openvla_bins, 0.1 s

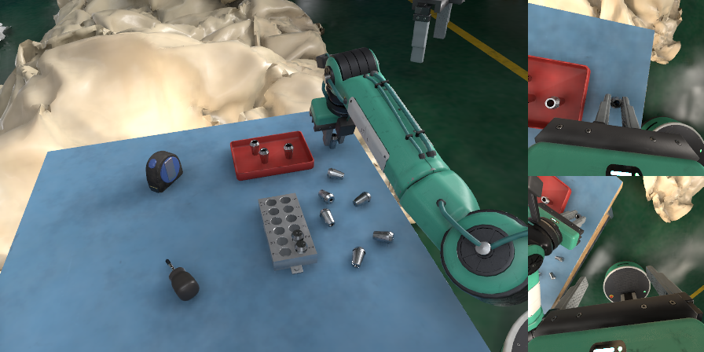R 302 -244 790, 8 78 62, 57 -55 61, 110. L 147 -80 916, 0 46 89, 98 -16 9, 20. Camera 545, -7 -78 -62

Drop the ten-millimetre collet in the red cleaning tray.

128 128 128 128 128 128 255 128 126 126 128 128 128 1
